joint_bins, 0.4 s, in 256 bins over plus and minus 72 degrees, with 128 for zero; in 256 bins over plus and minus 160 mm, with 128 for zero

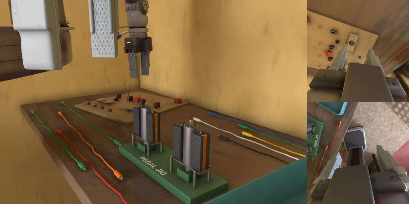R joints -16 -9 37 112 0 40 15, 331 -112 288, 0 0 -100, 0 -100 0, 94. L joints 76 29 26 100 3 24 -99, 154 551 162, 2 0 -100, -33 -94 -1, 52. Torso joints 835. Base. Camera 470 -338 304, -28 93 -25, 96 29 -1

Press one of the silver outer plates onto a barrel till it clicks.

128 128 128 128 128 128 127 255 136 140 126 115 125 132 110 140 128 128 128 128
